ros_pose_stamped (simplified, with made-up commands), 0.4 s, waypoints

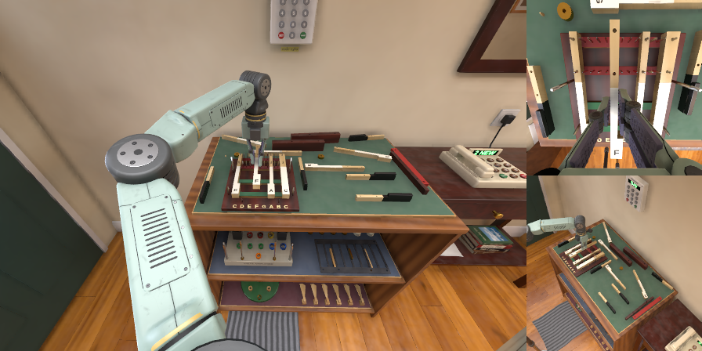R 783 -248 108, 0 0 -100, -42 -91 -1, 12. Base. Camera 234 -34 519, 71 -31 -64, -40 -92 0
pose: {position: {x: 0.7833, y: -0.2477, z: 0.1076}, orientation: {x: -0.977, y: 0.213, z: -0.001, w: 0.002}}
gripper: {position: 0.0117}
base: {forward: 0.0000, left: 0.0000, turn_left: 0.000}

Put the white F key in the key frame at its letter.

pose: {position: {x: 0.7825, y: -0.2473, z: 0.1057}, orientation: {x: -0.977, y: 0.213, z: -0.002, w: 0.007}}
gripper: {position: 0.0000}
